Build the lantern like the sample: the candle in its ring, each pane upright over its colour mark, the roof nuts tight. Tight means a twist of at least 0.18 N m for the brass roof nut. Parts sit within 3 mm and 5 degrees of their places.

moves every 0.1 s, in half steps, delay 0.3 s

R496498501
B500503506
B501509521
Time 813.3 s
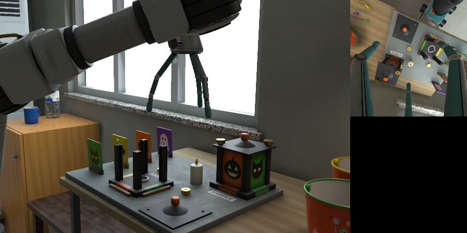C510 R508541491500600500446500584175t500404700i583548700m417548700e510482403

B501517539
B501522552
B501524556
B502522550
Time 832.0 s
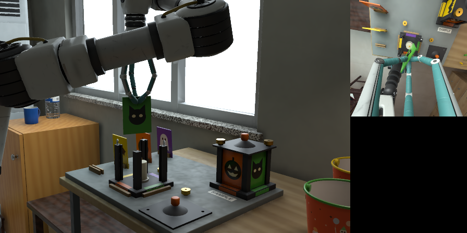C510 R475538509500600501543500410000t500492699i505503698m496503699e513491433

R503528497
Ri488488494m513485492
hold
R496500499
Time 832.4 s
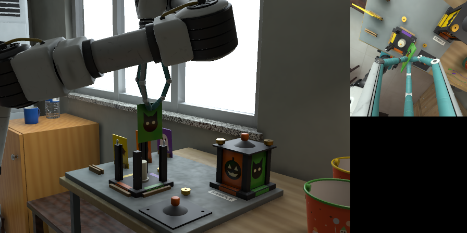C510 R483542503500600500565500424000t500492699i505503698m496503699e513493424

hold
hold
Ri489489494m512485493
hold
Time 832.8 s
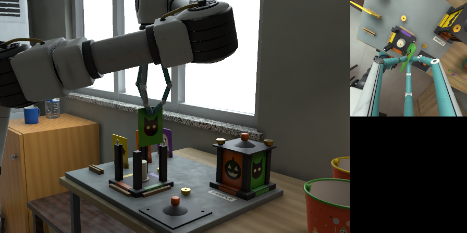C510 R484545503501600499566499425000t500492699i505503698m496503699e514494423

Ri485491493m517490492
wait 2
R497498499503500501500
R497500497505498503500
R497502497m516488492
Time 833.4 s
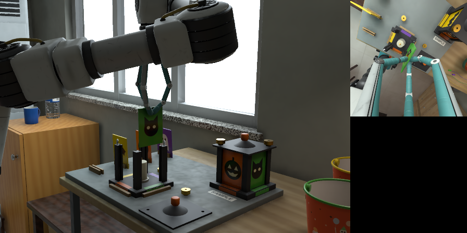C510 R484545503501600499566499425000t500492699i505504698m497504699e514494423

R497506499
R497508499
R496510501
R496510499
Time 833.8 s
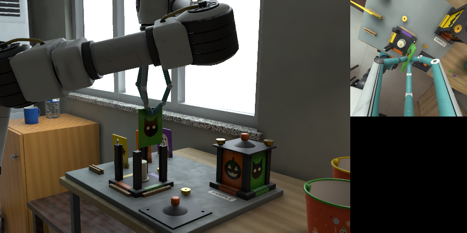C510 R484546503500600501567501425000t500492699i505504698m497504699e514495422

R496512501
R496514501
R498514501
R497510499
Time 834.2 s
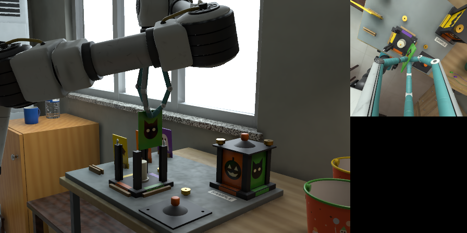C510 R484548503499600502567502426000t500492699i505504698m496504699e514496421

hold
R496500499
hold
Ri485489493m516487492
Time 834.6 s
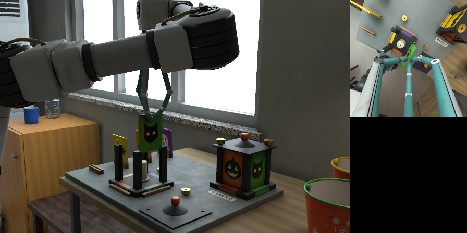C510 R484550503499600502567502426000t500492699i505504698m496504699e514497421

hold
R496498501
R496508501
R496524501
R497548499
R497570499
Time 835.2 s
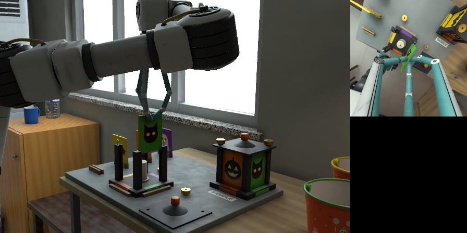C510 R484550503499600502567502426000t500492699i505504698m496504699e514497421

R496584501
R496590499
R496586501e503534484
R496576499e502530487
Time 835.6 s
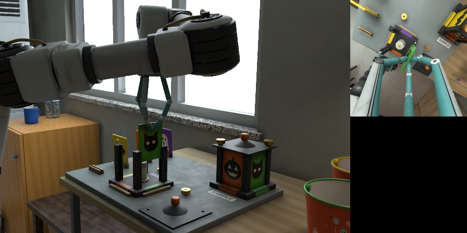C510 R484558503499600501567502426000t500492699i505504698m496504699e515500420

R496556499i485490493m516489492e501522489
R496538499e501518489
Re499510492
hold
